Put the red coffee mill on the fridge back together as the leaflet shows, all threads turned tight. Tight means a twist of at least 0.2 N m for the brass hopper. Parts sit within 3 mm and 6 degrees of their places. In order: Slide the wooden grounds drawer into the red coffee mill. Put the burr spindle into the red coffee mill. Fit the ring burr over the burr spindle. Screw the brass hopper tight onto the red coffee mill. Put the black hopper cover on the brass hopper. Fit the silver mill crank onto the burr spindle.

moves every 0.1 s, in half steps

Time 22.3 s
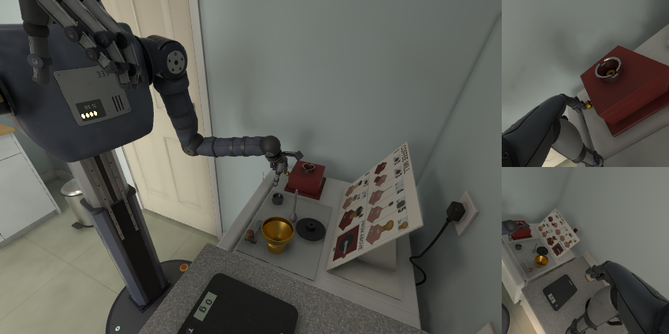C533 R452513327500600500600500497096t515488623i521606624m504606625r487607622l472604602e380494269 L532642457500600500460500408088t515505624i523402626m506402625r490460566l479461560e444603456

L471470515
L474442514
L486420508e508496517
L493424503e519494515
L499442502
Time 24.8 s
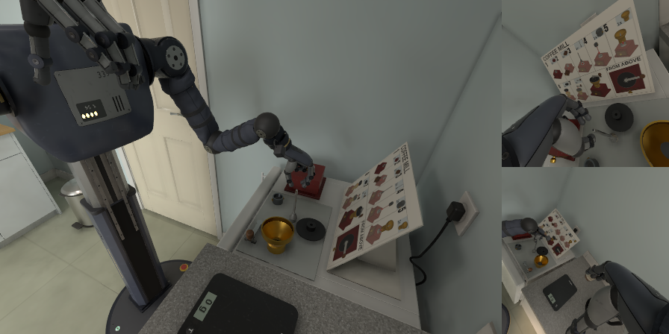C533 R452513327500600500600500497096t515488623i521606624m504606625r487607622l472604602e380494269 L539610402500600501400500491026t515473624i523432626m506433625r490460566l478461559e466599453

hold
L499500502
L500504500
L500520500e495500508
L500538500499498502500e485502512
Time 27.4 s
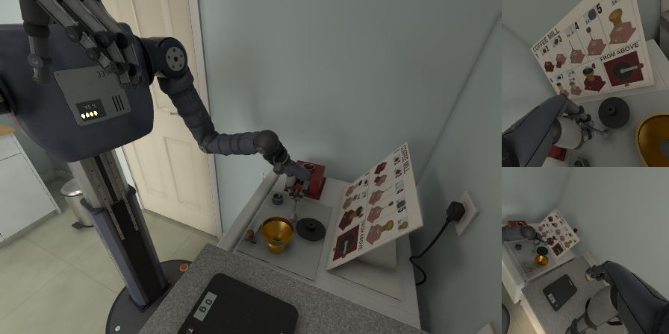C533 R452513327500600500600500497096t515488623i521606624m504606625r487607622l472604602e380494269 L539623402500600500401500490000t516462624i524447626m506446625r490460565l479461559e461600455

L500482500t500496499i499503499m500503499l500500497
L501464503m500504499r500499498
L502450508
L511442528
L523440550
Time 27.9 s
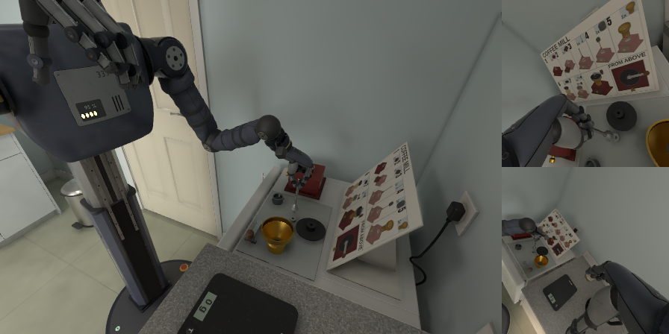C533 R452513327500600500600500497096t515488623i521606624m504606625r487607622l472604602e380494269 L541611406500600500401500490000t515461624i524448626m506448625r490459562l478460556e465599455

L530446569
L534454581
L535458584e518476550
L536458582
L534458581
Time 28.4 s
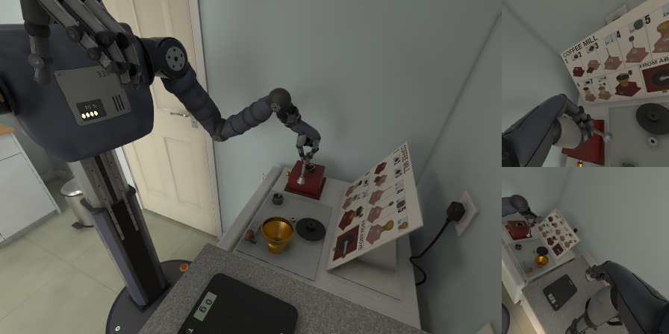C533 R452513327500600500600500497096t515488623i521606624m504606625r487607622l472604602e380494269 L550599429500600500401500490000t515461624i524448626m506448625r490459562l478460556e470593467

L534460581
L532470580
L532480577
L530490571
L528498565
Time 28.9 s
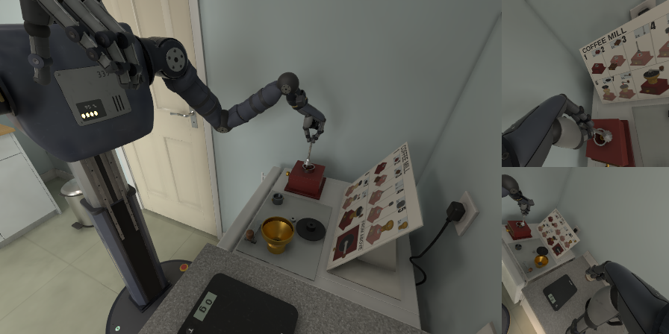C533 R452513327500600500600500497096t515488623i521606624m504606625r487607622l472604602e380494269 L558593450499600500401499490000t515461624i524448626m506448625r490459562l478460556e473587475

L523504557
L519502545
L510502525
hold
hold
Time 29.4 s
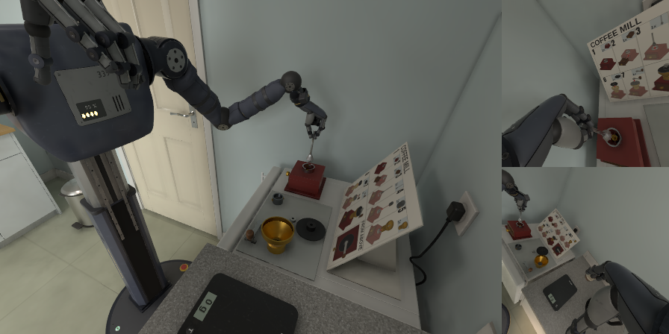C533 R452513327500600500600500497096t515488623i521606624m504606625r487607622l472604602e380494269 L561594458499600500401499490000t515461624i524448626m506448625r490459562l478460556e472586478

hold
hold
L498512499502500494500
L497526498503500488500
L496530500502500489500
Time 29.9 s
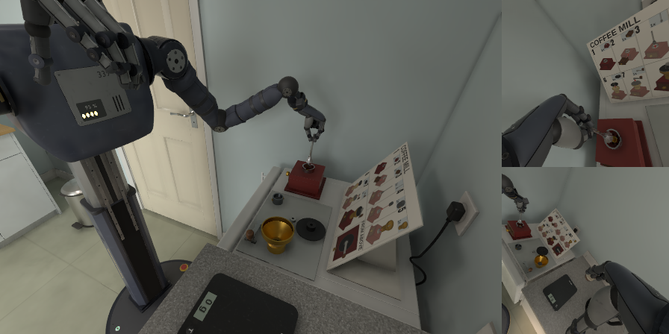C533 R452513327500600500600500497096t515488623i521606624m504606625r487607622l472604602e380494269 L561597457504600501401504490000t515461624i524448626m506448625r490459562l478460556e469588478

L496524500
L498520499
L500518500
L500512500
hold
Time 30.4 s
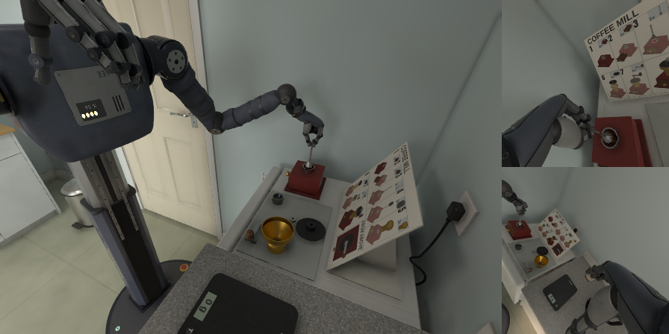C533 R452513327500600500600500497096t515488623i521606624m504606625r487607622l472604602e380494269 L561602457506600502401506490000t515461624i524448626m506448625r490459562l478460556e465590477

hold
hold
hold
hold
L503498499
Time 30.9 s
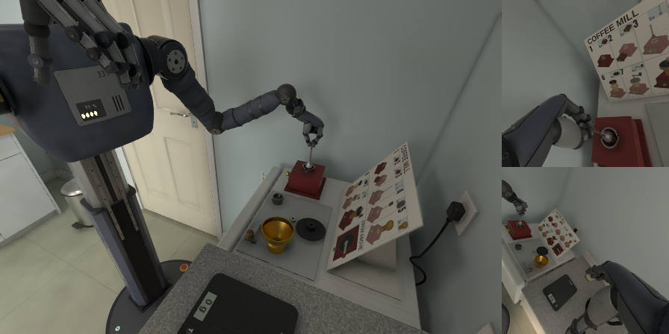C533 R452513327500600500600500497096t515488623i521606624m504606625r487607622l472604602e380494269 L561602457506600502401506490000t515461624i524448626m506448625r490459562l478460556e465590477

L503500499
L500504500
L498510499
L498514499
L498518499
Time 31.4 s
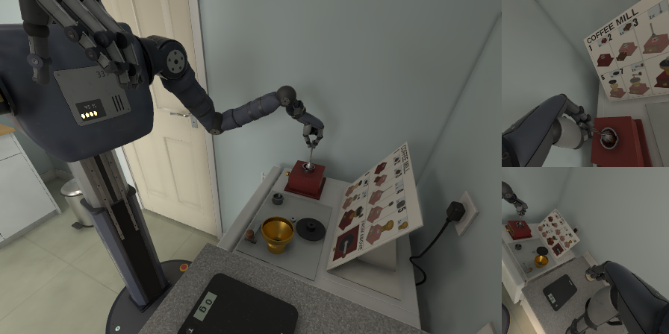C533 R451513327500600500600500497096t515488623i521606624m504606625r487607622l472604602e380494269 L561604457506600502401507490000t515461624i524448625m506449624r490459562l478460556e465590477

L497522501500500500500
L497518501
L500512500
hold
hold
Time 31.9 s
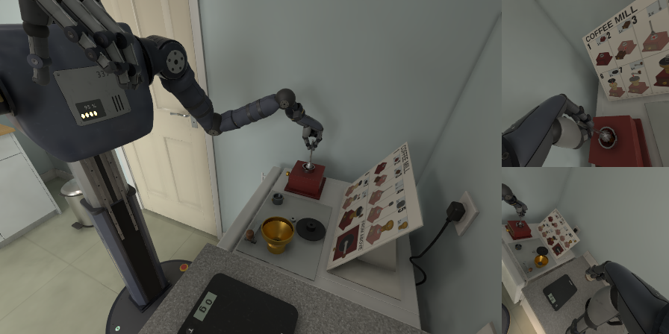C533 R451513327500600500600500497096t515488623i521606624m504606625r487607622l472604602e380494269 L561606457507600502401507490000t515460624i524448625m506450624r490459562l478460556e463591476

L499502502
L499496502
L500492500
L498490499
L496492500
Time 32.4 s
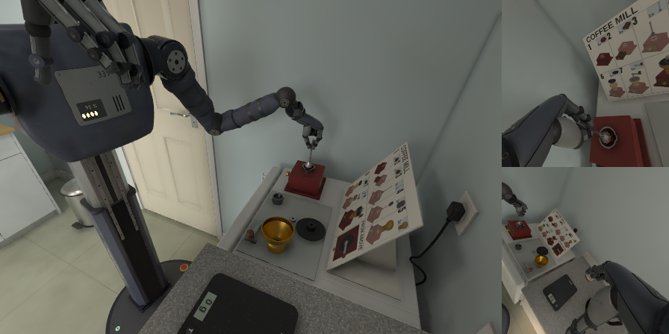C533 R452513327500600500600500497096t515488623i521606624m504606625r487607622l472604602e380494269 L561605457506600502401506490000t515460624i524448626m506450624r490459562l478460556e464591477

L494494498
hold
hold
hold
L501500498
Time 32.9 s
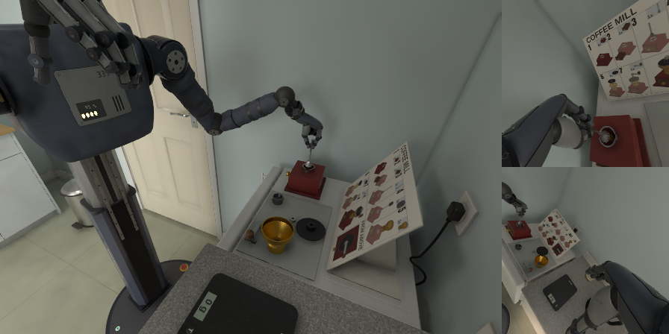C533 R452513327500600500600500497096t515488623i521606624m504606625r487607622l472604602e380494269 L560604457506600502401506490000t515460624i524448626m506450624r490459562l478460556e464591477

L504500498
L505500496
L502500497
L501500498
hold
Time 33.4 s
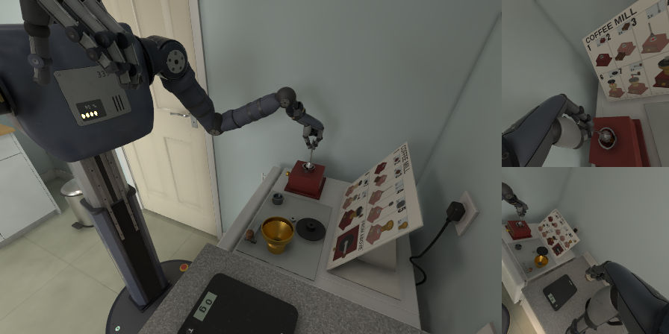C533 R452513327500600500600500497096t515488623i521606624m504606625r487607622l472604602e380494269 L561605456506600502401506490000t515460624i524448626m506450624r490459562l478460556e464591476

hold
L498500499
L498502499
L498504499
L498506499
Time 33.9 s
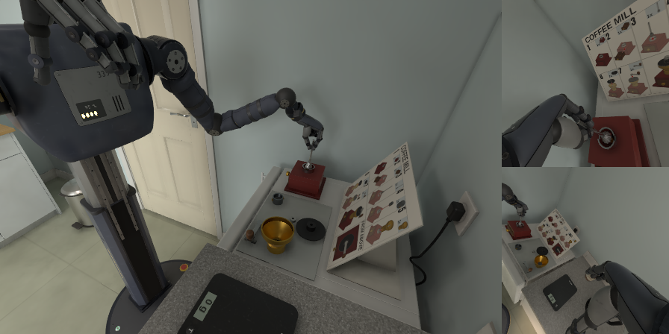C533 R452513327500600500600500497096t515488623i521606624m504606625r487607622l472604602e380494269 L561605456506600502401506490000t515460624i524448626m506450624r490459562l478460556e464591476

L500508500
L499510502
L496514502
L496514502
L498508503
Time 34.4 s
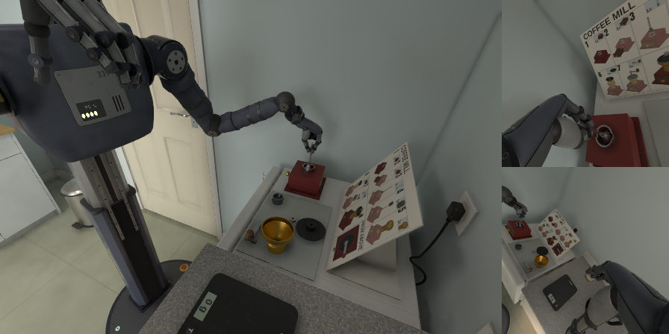C533 R452513327500600500600500497096t515488623i521606624m504606625r487607622l472604602e380494269 L561609457506600502401506490000t515460624i524448626m506450624r490459562l478460556e462592476

hold
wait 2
Lt500499500i500501500m500498501
L500498500500498500500t500506500i501493500m501490501r500501501l501500501
Lt499515500i501486500m501483501r500500502l500500502
L499496497t500517500i500481500m500483500
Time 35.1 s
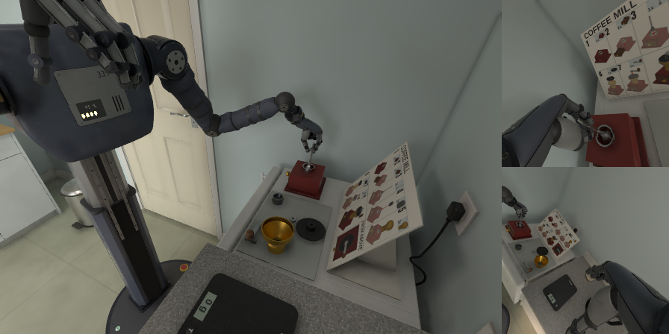C533 R452513327500600500600500497096t515488623i521606624m504606625r487607622l472604602e380494269 L561609457506600502401506489011t515466624i525440626m506440625r490459563l479461557e462592476

L498480499500502500500t500512500i499486499m500486500r500500502l500500502
L500460500
L502446501i499499499m500498500r500501502
L500440500i500501500l500500501
L500444500
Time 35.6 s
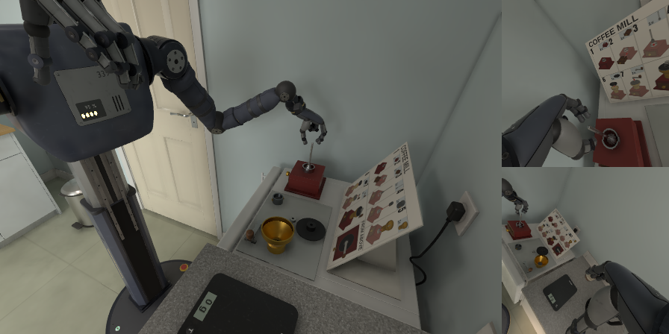C533 R452513327500600500600500497096t515488623i521606624m504606625r487607622l472604602e380494269 L561598457506600502401507490035t515478624i524428625m506428625r490460566l479461559e467589477

L500456500
L500476500
hold
hold
hold
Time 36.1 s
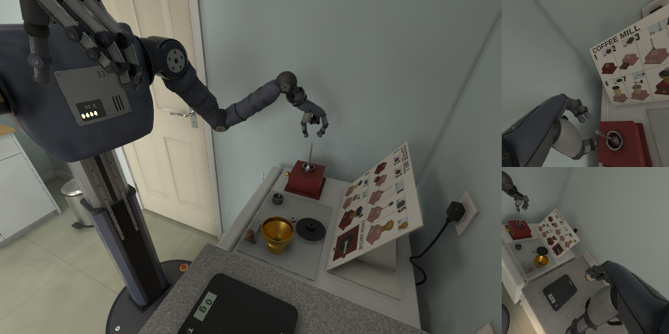C533 R452513327500600500600500497096t515488623i521606624m504606625r487607622l472604602e380494269 L561592457506600501401506490035t515478624i524428625m506428625r490460566l478461560e470587478

hold
hold
Lt500503501i499495502m500504498
Lt500514502i497484503m499516487
Lt500525500i496474500m499527467
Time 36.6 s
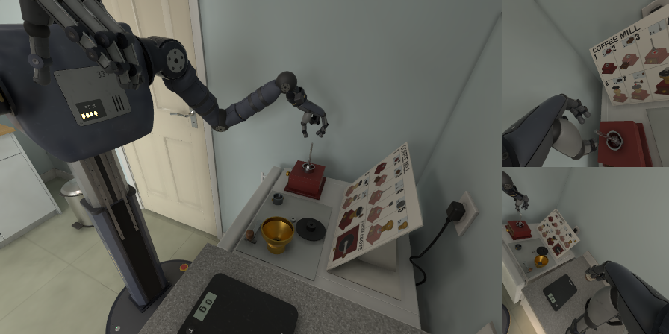C533 R452513327500600500600500497096t515488623i521606624m504606625r487607622l472604602e380494269 L561592457506600502401506490040t515483625i523421627m506435621r490460566l478461560e470587478

Lt500528498i495474497m500522459
Lt500521497i494483496m501508468
Lm501502486
Lm500501494
Lm500501496
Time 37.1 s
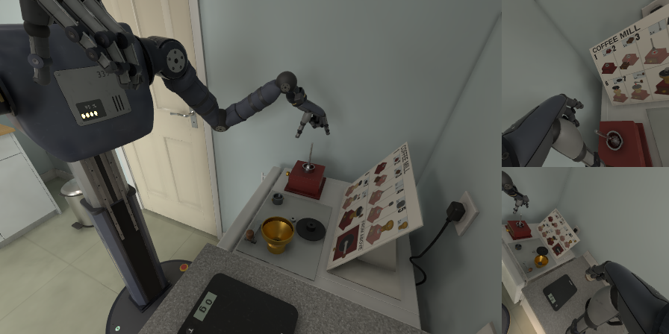C533 R452513327500600500600500497096t515488623i521606624m504606625r487607622l472604602e380494269 L561592457506600502401506490072t515512623i516394624m506457577r490460566l478461560e470587478

hold
hold
L497502498500502500500t500499500i500501500
L486516489493510500500t500491502i499509502
L473530478486520500500t500487501i499512501
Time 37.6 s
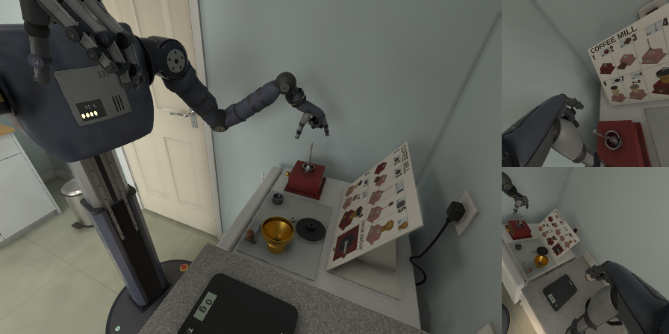C533 R452513327500600500600500497096t515488623i521606624m504606625r487607622l472604602e380494269 L559593455506600499400506493068t515509624i515398625m506457574r490460566l478461560e468588478

L458544469482530503500t500485501i500515501
L451554462478536505500t500489500i500512500
L449560458475538506500t500498500i500503500
L449562458474540507500t500488500i500512500m500500498r500500498l501500499
L450562459475538510500t500498500i500502500m500499500r499500500l501500500
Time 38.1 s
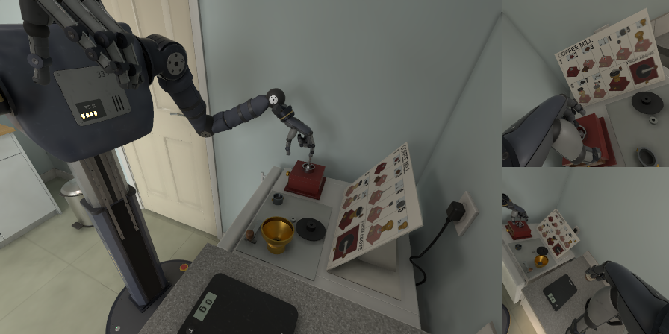C533 R451513327500600500600500497096t515488623i521606624m504606625r487607622l472604602e380494269 L546608444498597478403504526043t515493625i515415626m506457574r490460566l479461559e453594477

L453562458476536511500t500488499i501512499m500500499r500500499l500500499
L455562459480536513500t500501500i500497500m500500501r500500501l500500501
L460562463483534513500t500502500
L462562466484530511500
L465560469486526510500
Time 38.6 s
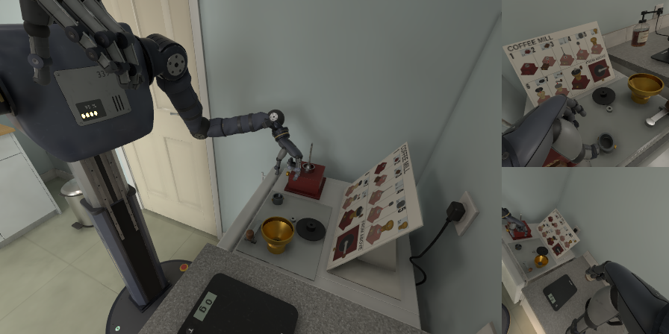C533 R452513327500600500600500497096t515488623i521606624m504606625r487607622l472604602e380494269 L534625433477590464417501555039t515490625i515416626m506456574r490460566l479461560e449595476

L472552473489522510500
L481540481493518507500
L489522491497510505500
hold
hold
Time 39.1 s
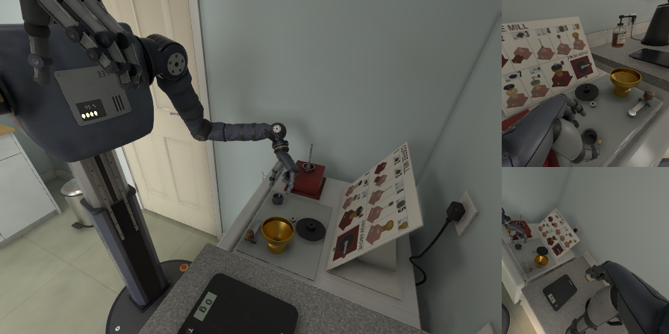C533 R452513327500600500600500497096t515488623i521606624m504606625r487607622l472604602e380494269 L529634428467586462425500566039t515490625i515416626m506456574r490460566l479461560e450596474

hold
L500500500
L500506500
L500528500
L500550500
L500554500
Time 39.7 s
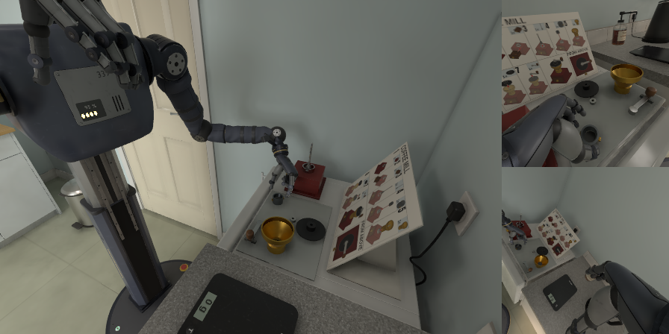C533 R452513327500600500600500497096t515488623i521606624m504606625r487607622l472604602e380494269 L529640428467586462425500566039t515491625i515416626m506456574r490460566l479461560e450597472

L498544499
L498524499
hold
hold
Lt500496500i500503500
Lt500495500i500504500
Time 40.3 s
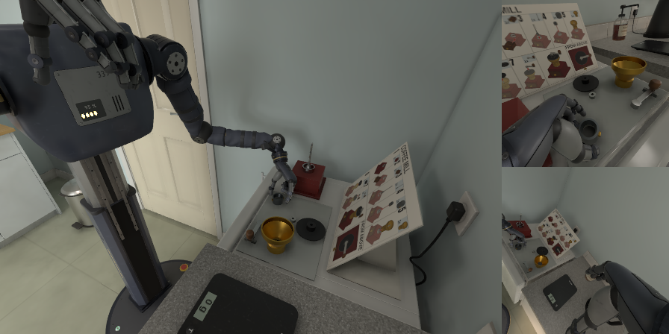C533 R452513327500600500600500497096t515488623i521606624m504606625r487607622l472604602e380494269 L529646428467587462425500566039t515490625i515417626m506456574r490460566l479461560e450597471

Li500505500
Lt500496500i500505500
Lt500497500i500505500
Lt500497500i500506500
Lt500496500i500506500
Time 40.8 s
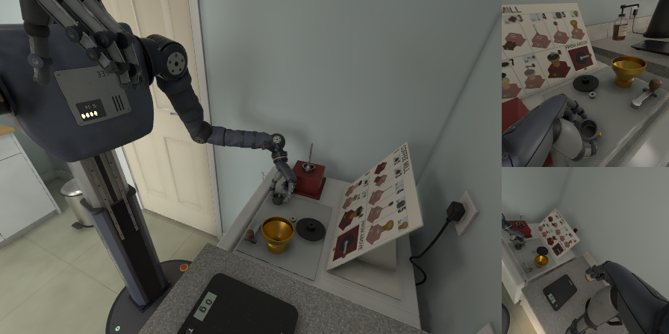C533 R452513327500600500600500497096t515488623i521606624m504606625r487607622l472604602e380494269 L529646428467587462425500566029t515484625i515424626m506456574r490460566l479461560e450597471

Lt500496500i500506500
Lt500495500i500506500
Lt500497499i500505499l500500499
Lt500490498i501510497m500500498r500499498l500500498
Lt501483497i502516496m500500497r500500497l501500497
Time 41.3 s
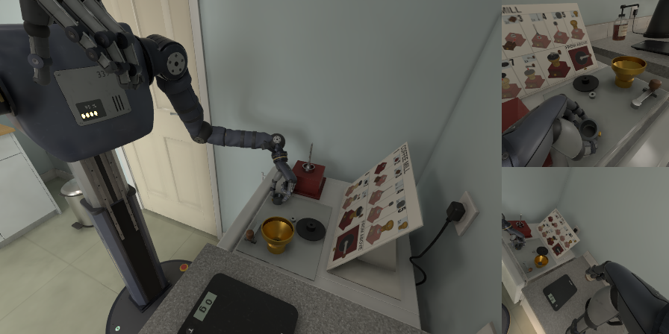C533 R452513327500600500600500497096t515488623i521606624m504606625r487607622l472604602e380494269 L529646428467587462425500566024t515482624i515429625m506456574r490460566l479461559e450597471

Lt501482497i502517496m500500497r500500497
L500490500t501481496i502517496m500500497r500500497l501500497
L500478500t501482496m500500497r500500497
L501462503m500500497r500500497l500500498
L502446504500496500500m500500497r500500497l500500498
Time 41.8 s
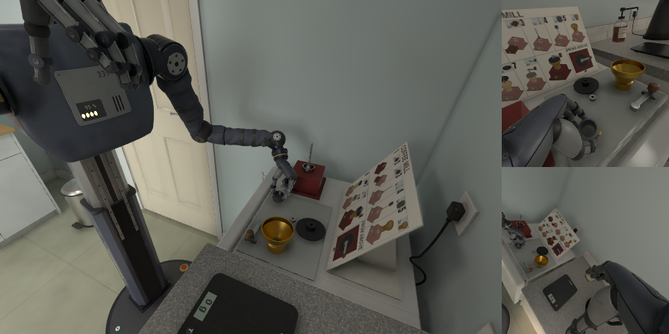C533 R452513327500600500600500497096t515488623i521606624m504606625r487607622l472604602e380494269 L529642428467587462425500566023t515480624i515429625m506456568r490460561l479461555e450597472

L511428512500490500500
L520416520500484500500i503518495m500500497r500499497l500499498
L531412529499476502500e506492513
L539414536499470502500m500500497l500499498
L542414538500468500500m500499498r499499499
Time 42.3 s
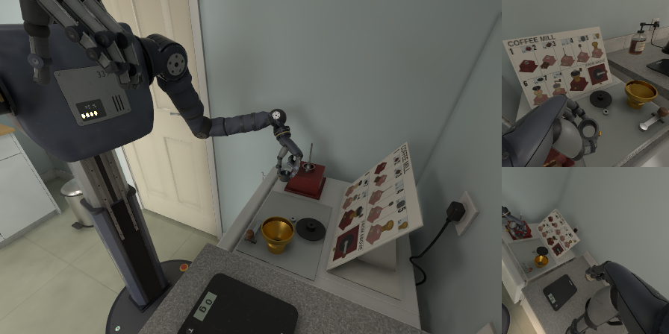C533 R452513327500600500600500497096t515488623i521606624m504606625r487607622l472604602e380494269 L534622433473587458415500553023t515480624i516430625m506456565r490459558l479460552e451594477

L541416540500468500500
L539416539499466502500
L541416540500466500500t502482496r500499499l500499499
L544422540500466500500
L547432542500464500500
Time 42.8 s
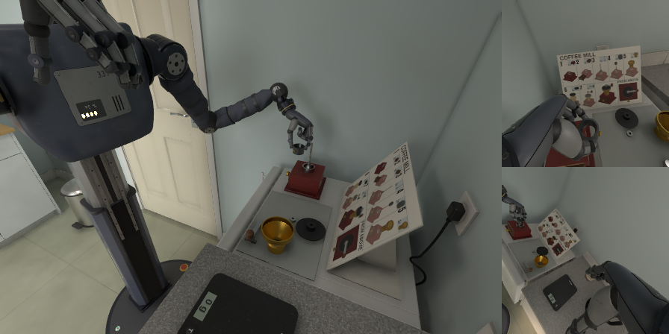C533 R452513327500600500600500497096t515488623i521606624m504606625r487607622l472604602e380494269 L548597445490586451402500520023t515480624i516430625m506455563r490458556l478458551e458590481

L549456545500460500500
L550478548500458500500
L546494543500462500500
L537502535500470500500
L521502518500482500500
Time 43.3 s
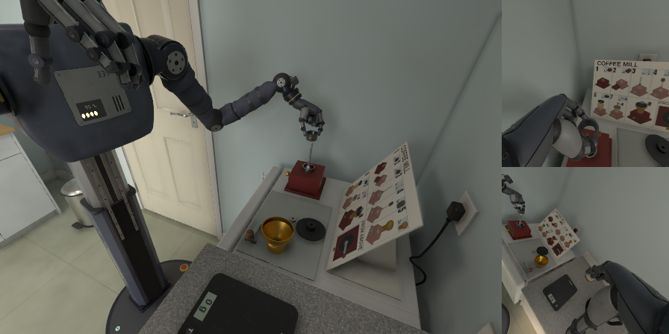C533 R452513327500600500600500497096t515488623i521606624m504606625r487607622l472604602e380494269 L561591457508586450401500485023t515480624i516430625m506455563r490458556l478458551e463588481

L506500506
hold
hold
hold
L498522499503494499500
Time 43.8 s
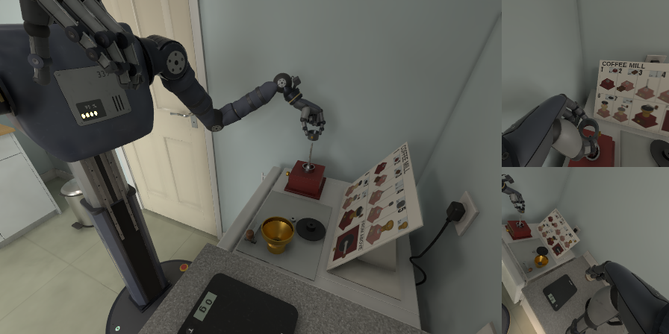C533 R452513327500600500600500497096t515488623i521606624m504606625r487607622l472604602e380494269 L562591458510586451402500481023t515480624i516430625m506455563r490458556l478458551e463588481

L499546497503488499500
L499566497500490500500
L498578499
L498584499
L500580500
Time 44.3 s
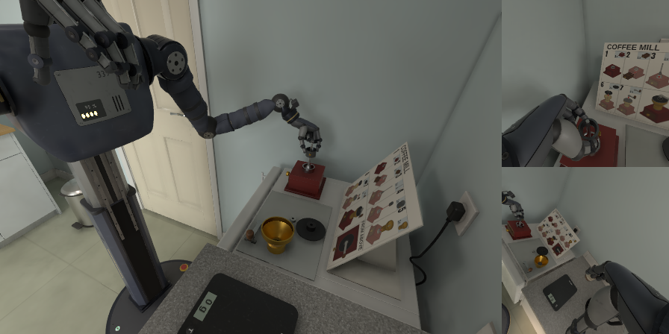C533 R452513327500600500600500497096t515488623i521606624m504606625r487607622l472604602e380494269 L562612458512587451403500476023t515480624i516430625m506455563r490458556l478458551e456594475

L499566502
L497550501
L498530499t503482496r500499500
L500516500
L500512500
